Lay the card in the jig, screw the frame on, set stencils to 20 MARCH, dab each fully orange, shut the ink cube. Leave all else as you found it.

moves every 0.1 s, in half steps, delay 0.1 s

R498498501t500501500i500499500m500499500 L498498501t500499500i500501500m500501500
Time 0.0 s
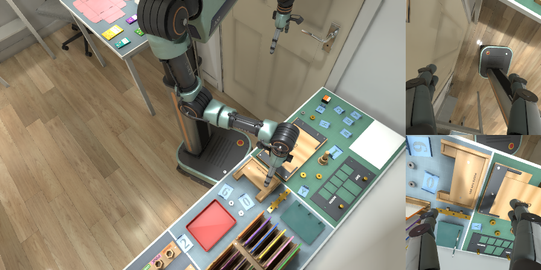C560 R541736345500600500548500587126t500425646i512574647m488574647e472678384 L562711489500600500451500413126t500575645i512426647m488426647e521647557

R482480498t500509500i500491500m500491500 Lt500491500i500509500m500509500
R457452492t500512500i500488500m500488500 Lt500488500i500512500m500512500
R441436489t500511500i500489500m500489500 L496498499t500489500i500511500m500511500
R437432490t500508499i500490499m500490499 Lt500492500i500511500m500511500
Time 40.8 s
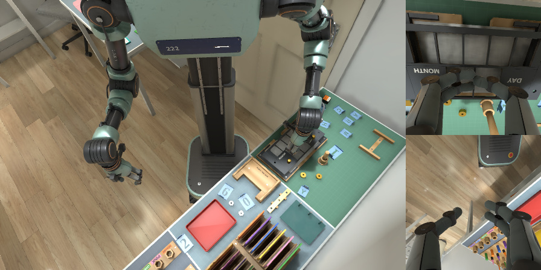C560 R408717330500600500600500495041t500470645i512528647m488528647e407676408 L571757375503600503574496567000t500509630i512495631m488495631e579657440

L498508501
L498508501
L499510503
L501510502
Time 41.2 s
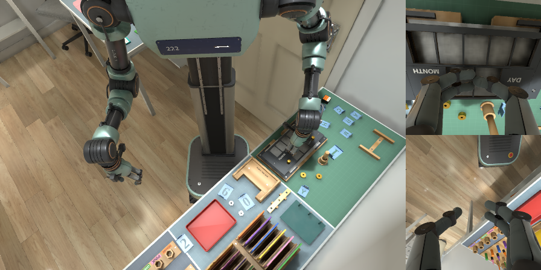C560 R408717331500600500600500495041t500470645i512528647m488528647e407676408 L571759375503600503574496567000t500509630i512495631m488495631e577658440

L500510500
L500508500
hold
hold
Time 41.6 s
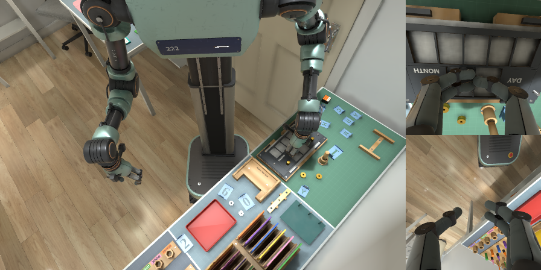C560 R408717331500600500600500495041t500470645i512528647m488528647e407676408 L571761375503600503574496567000t500509630i512495631m488495631e576659439

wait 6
Lt500493496i500506497m500505497
Lt500501500i500500501m500500501
Lt500502500i500498500m500498500
Lt500503500i500497500m500497500
Lt500505500i500495500m500495500
Lt500507500i500490500m500490500
hold
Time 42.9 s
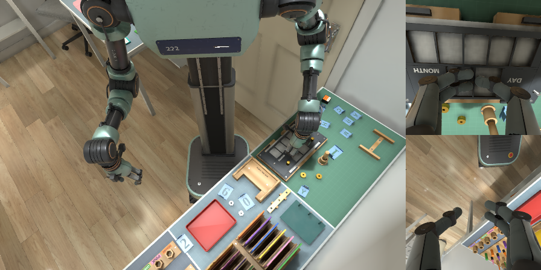C560 R408717330500600500600500495041t500470645i512528647m488528647e407676408 L571761375503600503574496567007t500514630i512490631m488490631e576659439

hold
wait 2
Lm500500499
hold
L499494503
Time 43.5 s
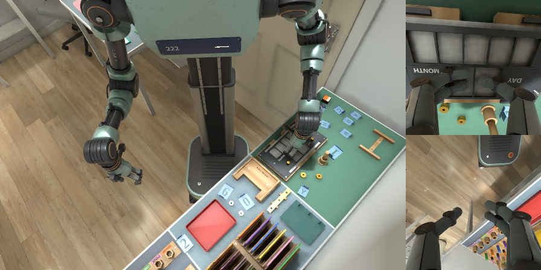C560 R408717331500600500600500495041t500470645i512528647m488528647e407676408 L571761375503600503574496567016t500517630i512484631m488484631e576659439

L499486503
L501472502
L501456502
L500446500
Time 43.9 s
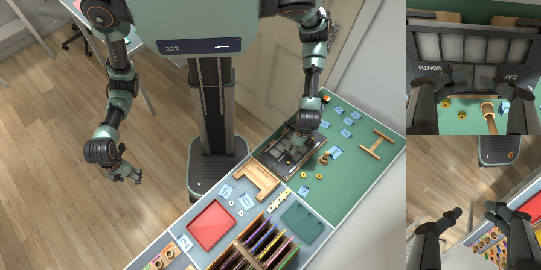C560 R408717331500600500600500495041t500470645i512528647m488528647e407676408 L571756375503600503574496567016t500517630i512484631m488484630e580656441

L500444500
L500458500
hold
hold
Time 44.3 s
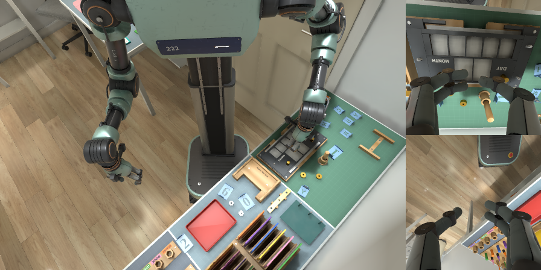C560 R408717331500600500600500495041t500470645i512528647m488528647e407676408 L571747375503600503574496567016t500517630i512484631m488484630e586651441

L498498501
hold
hold
Lt500503502i500498502m500497503
Lt500516513i500485512m500484513
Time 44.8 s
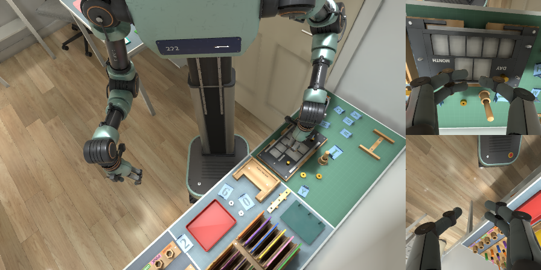C560 R408717331500600500600500495041t500470645i512528647m488528647e407676408 L571747375503600503574496567017t500518630i512483632m488484631e586651441

Lt500534517i500463517m500463518
Lt500548513i500450513m500450513
Lt500540504m500462504
Lt500527498i500478498m500478498
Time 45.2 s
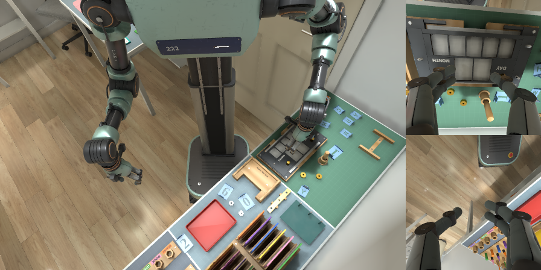C560 R408717331500600500600500495041t500470645i512528647m488528647e407676408 L571747375503600503574496567097t500557648i512442649m488442649e586651441

Li500490498m500489498
hold
Lt500500499i500498499m500499499
L499500498500490500500t500490500i500510500m500511500
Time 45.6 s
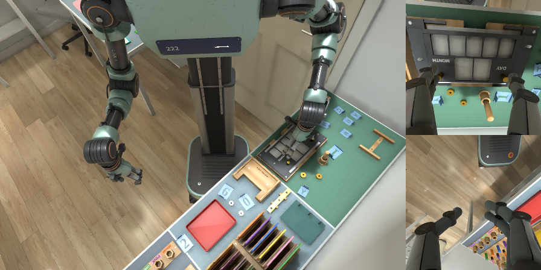C560 R408717331500600500600500495041t500470645i512528647m488528647e407676408 L571747375503600503574496567126t500575646i512427647m488426647e586651441

L501500491500474500500t500487500i500511500m500512500
L502498487497460499500t500488500i500511500m500511500
L502498482497450499500t500492499i500510499m500510499
L502498480497448499500t500494500i500510500m500511500
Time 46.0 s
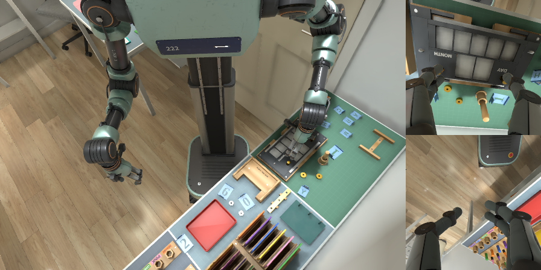C560 R408717331500600500600500495041t500470645i512528647m488528647e407676408 L572747373503600503557496582105t500561646i512439647m488440647e586652439

L502498482497446499500t500495500i500510500m500511500
L502498480497446499500t500494500i500511500m500512500
L504498480497444499500t500493500i500511500m500511500
L502500480498444501500t500492500i500511500m500511500
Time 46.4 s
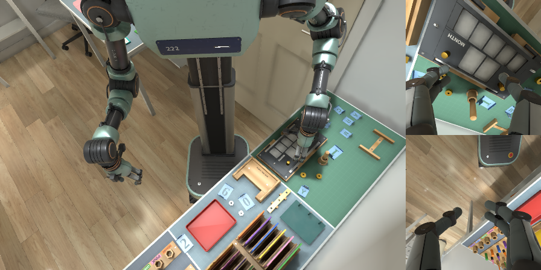C560 R408717331500600500600500495041t500470645i512528647m488528647e407676408 L572747368503600502520497598084t500555646i512452647m488453647e586654436

L502500480498446501500t500492500i500511500m500512500
L502498482497446499500t500491500i500512500m500512500
L502498482497446499500t500491500i500512500m500512500
L502498482498446501500t500491500i500512500m500512500
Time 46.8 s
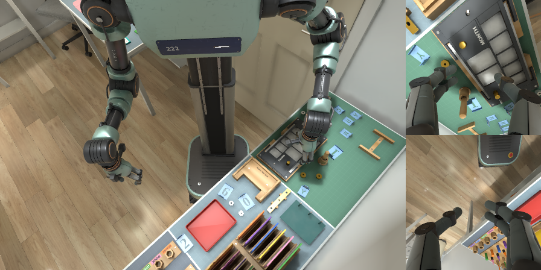C560 R408717330500600500600500495041t500470645i512528647m488528647e407676408 L573747364502600502479499598061t500545646i512465647m488467647e586656434

L502498480498446501500t500489500i500507500m500506500
L504498480499446498500t500488500i500506500m500506500
L502500482499446498500t500488500i500504500
L502498480498446501500t500499499i500503499
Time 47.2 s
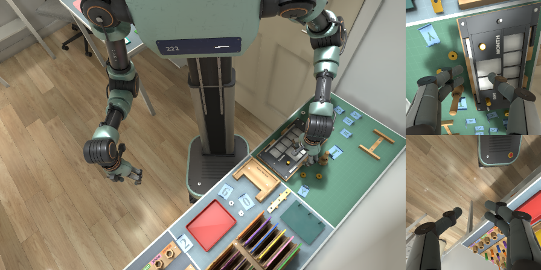C560 R408717330500600500600500495041t500470645i512528647m488528647e407676408 L574747359502600502442500581039t500532646i512475647m488476647e585658430

L502498482498446501500t500490497i500510497m500509497
L504498480498444501500t500495500i500501500m500501500
L502498480498444501500t500492499i500505499m500505499
L502498480497446499500t500486496i500510497m500509497
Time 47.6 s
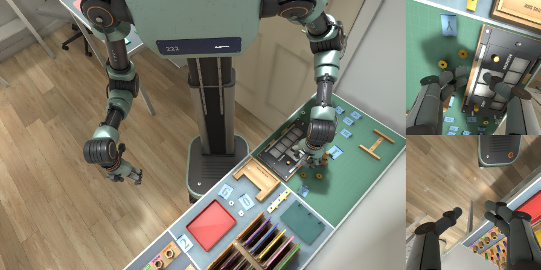C560 R408717330500600500600500495041t500470645i512528647m488528647e407676408 L574747355500600501414500551026t500524645i512480646m488481646e585660427

L502498482499446498500t500501501i500497501m500497501
L502500482500446500500t500504502
L502500480498446501500i500492502m500492502
L502504482498448501500
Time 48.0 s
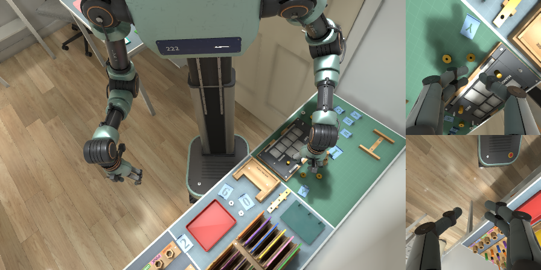C560 R408717330500600500600500495041t500470645i512528647m488528647e407676408 L575748350500600501401500513025t500522645i512479646m488480646e584662424

L503510484498452501500
L500522489500464500500
L500532494500478500500
L499534498500490500500
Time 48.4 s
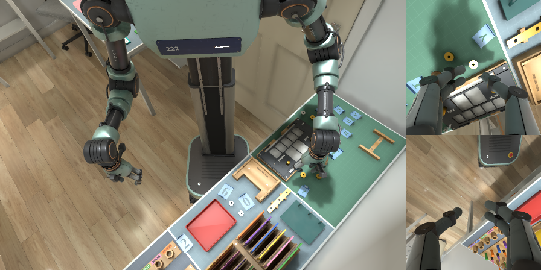C560 R408717330500600500600500495041t500470645i512528647m488528647e407676408 L575751347500600500402500482028t500523646i512478647m488478647e581665421

L500532500
L501522502
hold
hold
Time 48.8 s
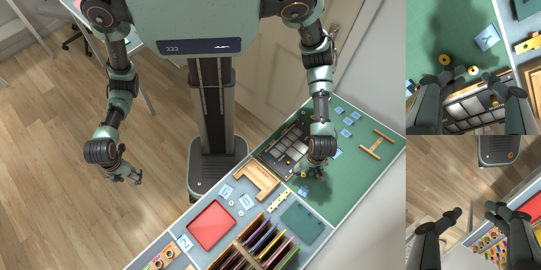C560 R408717330500600500600500495041t500470645i512528647m488528647e407676408 L575758347500600501402500479028t500523646i512477647m488478647e578667419

hold
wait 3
L501512504
L501526504
L501526502
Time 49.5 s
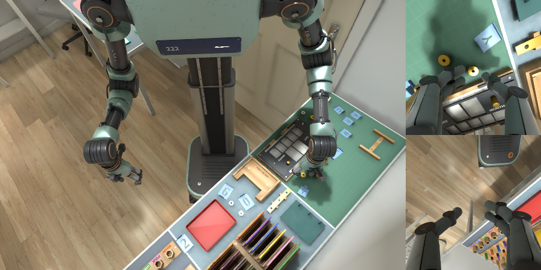C560 R408717330500600500600500495041t500470645i512528647m488528647e407676408 L576759347500600501402500479028t500523646i512477647m488478647e576668419

L499520503
L499510503497500499500
hold
hold
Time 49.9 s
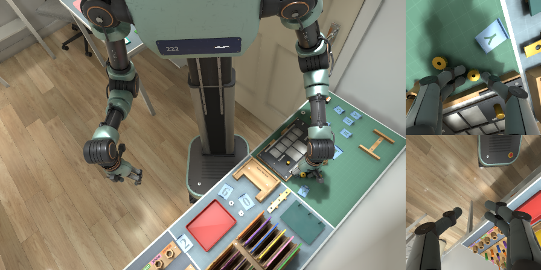C560 R408717330500600500600500495041t500470645i512528647m488528647e407676408 L575763347500600500402500479028t500523646i512478646m488478647e575668418

Lt500496500i500504500m500504500
Lt500495500i500505500m500505500
Lt500495500
Lt500495500i500505500m500505500
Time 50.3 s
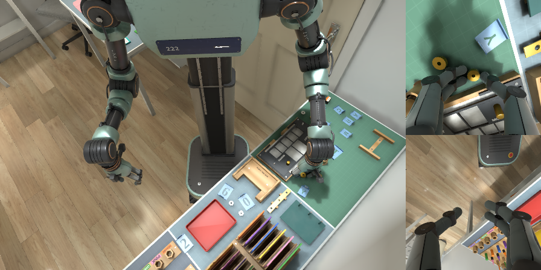C560 R408717330500600500600500495041t500470645i512528647m488528647e407676408 L575763347500600499402500479021t500520646i512481646m488482647e575668418

Lt500495500i500505500m500505500
Lt500495500i500505500m500505500
L501500502t500500499i500499500m500505500
Lt500498499i500502499m500501500
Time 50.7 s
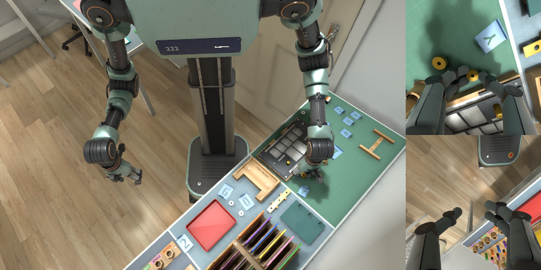C560 R408717330500600500600500495041t500470645i512528647m488528647e407676408 L575763347500600499402500479015t500518646i512484647m488486647e575668418

Lt500493497i500505498m500503498
Lt500487496i500509497m500506497
L501498502t500485494i500511496m500509496
L501490502t500489496i500509497m500507498
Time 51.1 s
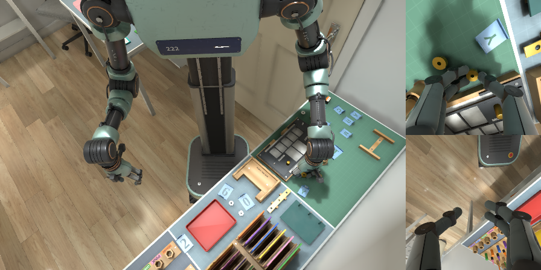C560 R408717330500600500600500495041t500470645i512528647m488528647e407676408 L576763347500600500402500479013t500515645i512484647m488486646e575668418

L498476501500498500500i500510497m500507497
L489448504500490500500
L475428513500476500500
L445440525500450500500
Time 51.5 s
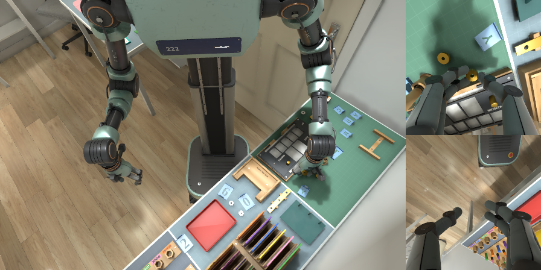C560 R408717330500600500600500495041t500470645i512528647m488528647e407676408 L573753348500600500404500471012t500515645i512484647m488487646e578666422

L421462534501426502500t500488495i500511496m500509497
L407476537501416502500
L407484537500414500500
L418492533500424500500
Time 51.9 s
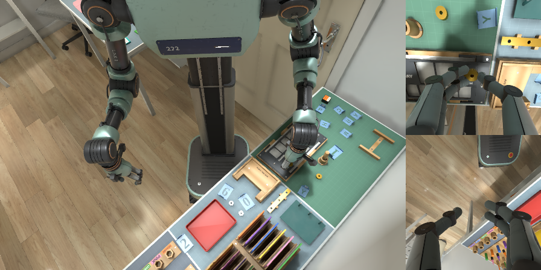C560 R408717331500600500600500495041t500470645i512528647m488528647e407676408 L555748355500600500436500423012t500515645i512484647m488487646e564668431

L430498529500432500500
L456512520502456499500
L478524510501478502500
L493520505501492502500
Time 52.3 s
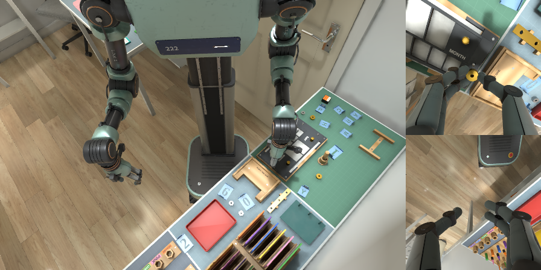C560 R408717331500600500600500495041t500470645i512528647m488528647e407676408 L544751360500600500467500405012t500515645i512484647m488487646e550670435

L499506503500498500500
hold
hold
hold
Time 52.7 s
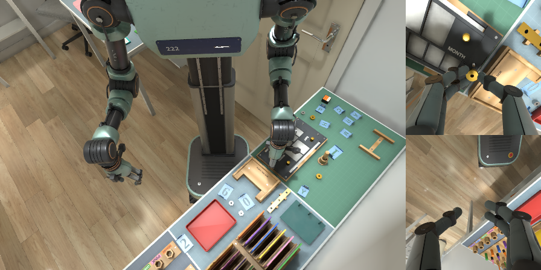C560 R408717330500600500600500495041t500470645i512528647m488528647e407676408 L544751359500600500468500405012t500515645i512484647m488487646e549670435

hold
hold
L509506497
L516514492
L513516494
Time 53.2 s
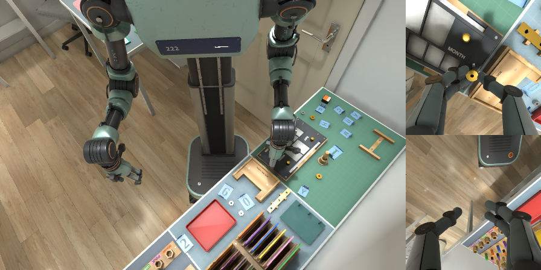C560 R408717331500600500600500495041t500470645i512528647m488528647e407676408 L545752359500600500468500405012t500515645i512484647m488487646e551670434

L506518498
L502516499
L500512500
Li500512495m500508497
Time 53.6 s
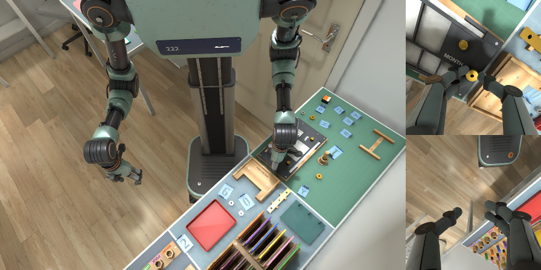C560 R408717330500600500600500495041t500470645i512528647m488528647e407676408 L546756358500600500468500405012t500515645i512484647m488487646e552671432

L501500502t500492497i500509497m500505498
Lt500491497m500506498
hold
L500500500498508501500t500488495i500511496m500508497
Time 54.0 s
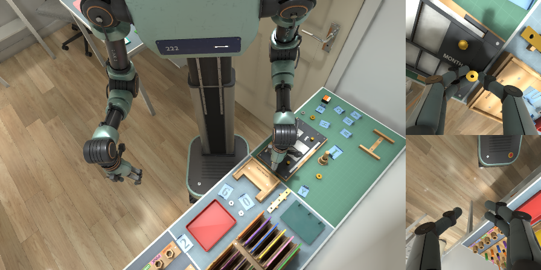C560 R408717331500600500600500495041t500470645i512528647m488528647e407676408 L546756358500600500468500405013t500516645i512485646m488487646e552671433

L500500500498546501500
L500500500500586500500
L500500500500608500500
L502500499500612500500
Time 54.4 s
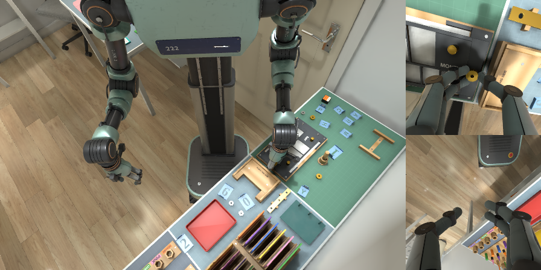C560 R408717331500600500600500495041t500470645i512528647m488528647e407676408 L546756358500600500424500435012t500515645i512485646m488487646e552671433

L502500499500612500500
L501500497498610501500
L501500497498612501500
L501500497498612501500
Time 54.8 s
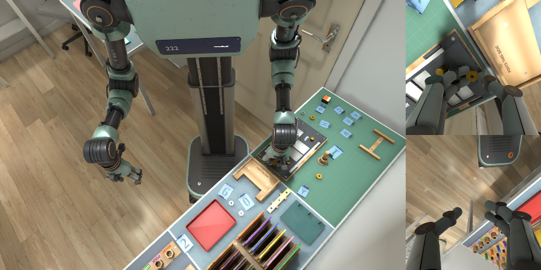C560 R408717331500600500600500495041t500470645i512528647m488528647e407676408 L546756359500600500401500512012t500515645i512485646m488487646e552671433

L501500496500610500500
L501500496500612500500
L500500494498612501500
L498500494498612501500
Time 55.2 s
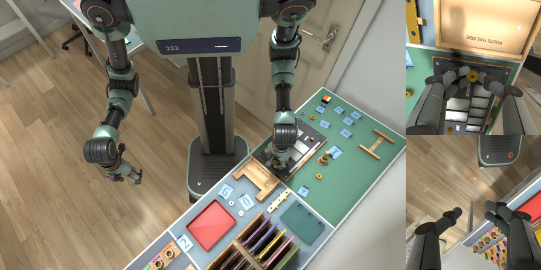C560 R408717331500600500600500495041t500470645i512528647m488528647e407676408 L547756359500600500442500581012t500516645i512486646m488487646e552671433

L498500494498610501500
L496500495498612501500
L496500495500610500500
L496498495500612500500
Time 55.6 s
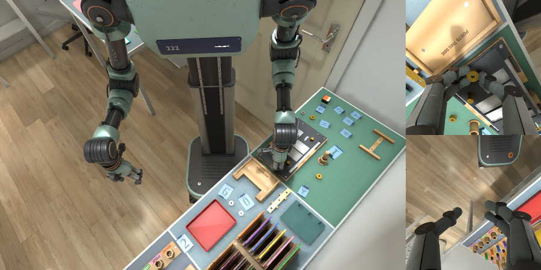C560 R408717331500600500600500495041t500470645i512528647m488528647e407676408 L547756359500600500520500598012t500517645i512486646m488488646e552671433

L495498498501612502500
L495500498499610503500
L495500498498612501500
L496498499498610501500
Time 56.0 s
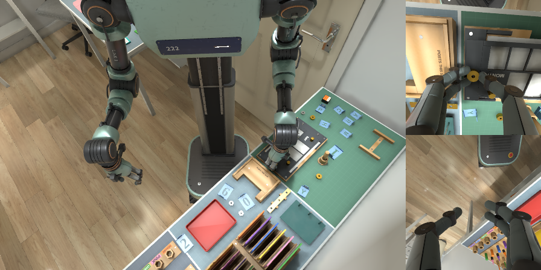C560 R408717331500600500600500495041t500470645i512528647m488528647e407676408 L547756358500600500586500552012t500517645i512486646m488488645e552671433

L496498499500612500500
L496500499500610500500
L496500499500610500500t500486495i500509497m500505498
L496498501500610500500
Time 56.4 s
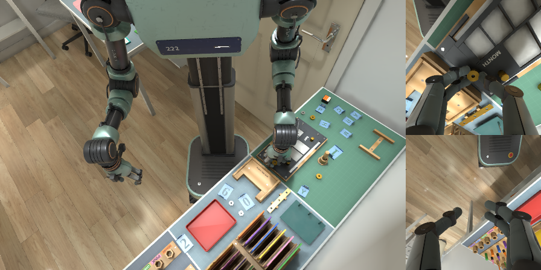C560 R408717330500600500600500495041t500470645i512528647m488528647e407676408 L547756358500600500596500472012t500517645i512486646m488488645e552671433

L496498501500612500500
L496500501500610500500
L498500501500610500500
L498498501501602502500
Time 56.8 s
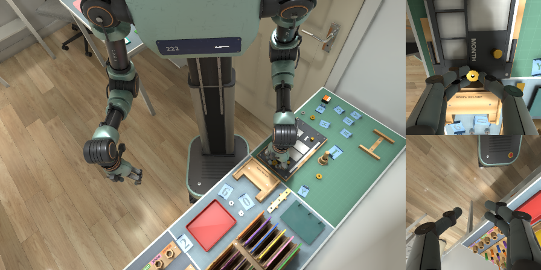C560 R408717330500600500600500495041t500470645i512528647m488528647e407676408 L547756358501600500545500410012t500516645i512485646m488488646e552671433

L498500501501566502500
L499500503498524501500
hold
hold
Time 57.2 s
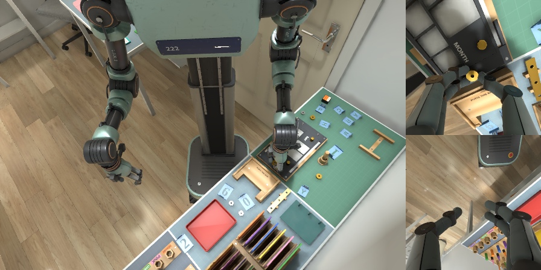C560 R408717330500600500600500495041t500470645i512528647m488528647e407676408 L547756358500600499516500401012t500516645i512485647m488487646e552671433

L501494504t500491497i500509497m500505499
L502488506500492500500t500497499i500503499m500502500
L502490506500454500500t500501500i500499500m500499500
L501492504500412500500t500501499i500497500m500498499
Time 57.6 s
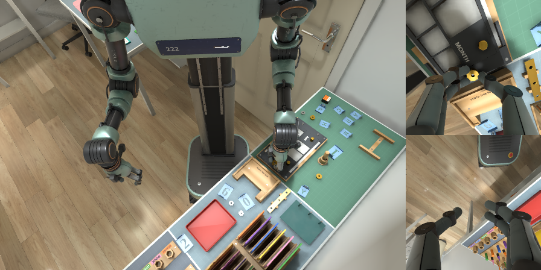C560 R408717330500600500600500495041t500470645i512528647m488528647e407676408 L547755358500600500530500405015t500518646i512485647m488486647e552670433

L501494504500394500500t500502499i500496500m500497499
L501498504500390500500t500502499i500496500m500496500
L501500502500390500500t500503500
L500500500500388500500t500502500m500498500
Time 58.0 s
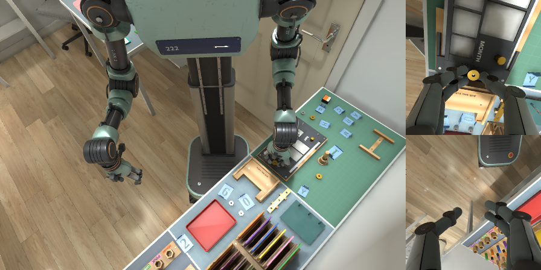C560 R408717331500600500600500495041t500470645i512528647m488528647e407676408 L547755359500600500589500455021t500520645i512481647m488483646e552670434

L500498500501386502500t500501500m500498500
L500498500501388502500
L501498502500390500500m500498501
L499498503500390500500
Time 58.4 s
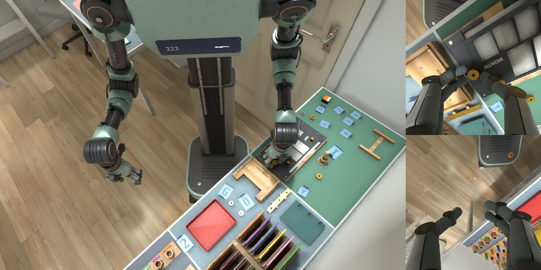C560 R408717330500600500600500495041t500470645i512528647m488528647e407676408 L547755358500600500593500536023t500521645i512480647m488481646e553670434

L499498503500390500500
L501500502500388500500
L501500502500388500500
L500498500500388500500
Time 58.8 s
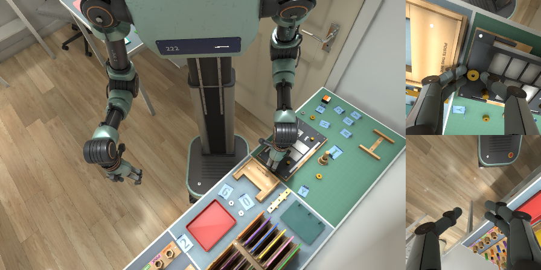C560 R408717330500600500600500495041t500470645i512528647m488528647e407676408 L547755359500600500536500593024t500521645i512480647m488480647e552670434

L500498500500390500500
L501498502500386500500
L501500502500390500500
L501500502500388500500
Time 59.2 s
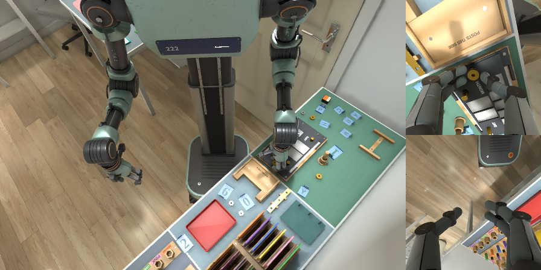C560 R408717330500600500600500495041t500470645i512528647m488528647e407676408 L547755359500600500456500590024t500521645i512480647m488480647e552670433

L501498502500390500500
L501498502500388500500
L501498502498390501500
L501500502498390501500
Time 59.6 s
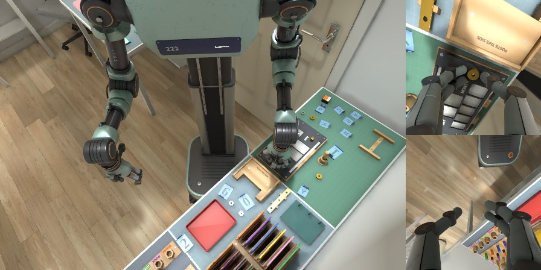C560 R408717330500600500600500495041t500470645i512528647m488528647e407676408 L547755359500600500404500528024t500521645i512480647m488480647e553670434

L501500502500390500500
L500498500500388500500
L498498501500388500500
L499498503500388500500
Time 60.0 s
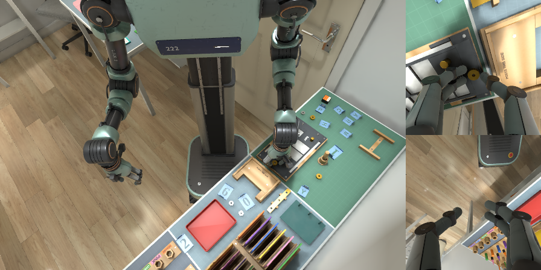C560 R408717330500600500600500495041t500470645i512528647m488528647e407676408 L547755358500600500414500449024t500521645i512480647m488480647e552670434

L501500502500390500500
L501500502500398500500
L500498500500436500500
L500498500500476500500
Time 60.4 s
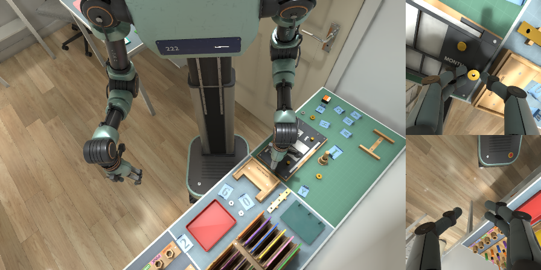C560 R408717330500600500600500495041t500470645i512528647m488528647e407676408 L547755359500600500466500406024t500521645i512480647m488480647e552670434

hold
hold
L501504502t500496500i500505500m500505500
L501508504t500495500
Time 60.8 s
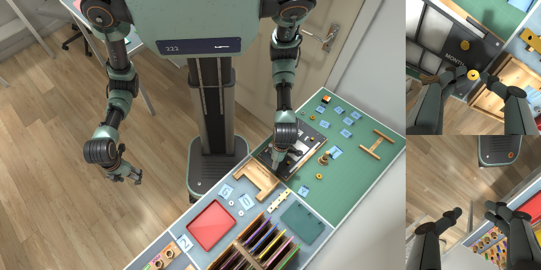C560 R408717330500600500600500495041t500470645i512528647m488528647e407676408 L547755358500600500468500405022t500521645i512481647m488481647e552670433

L499506503i500505500m500506500
L499502503500508500500t500501500i500506500m500506500
L501500502500546500500i500505500m500506500
L501500502500588500500t500498499i500501499m500501499
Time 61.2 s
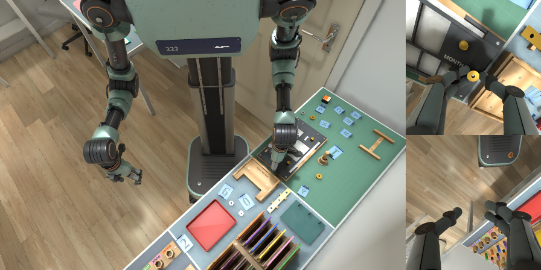C560 R408717330500600500600500495041t500470645i512528647m488528647e407676408 L547756359500600500455500411016t500520646i512486647m488487647e552670433

L501500502498608501500t500492498i500503498m500502499
L500500500498610501500t500488496i500506497m500504498
L500498500500610500500t500487496i500509497m500507498
L501498502500610500500m500507497
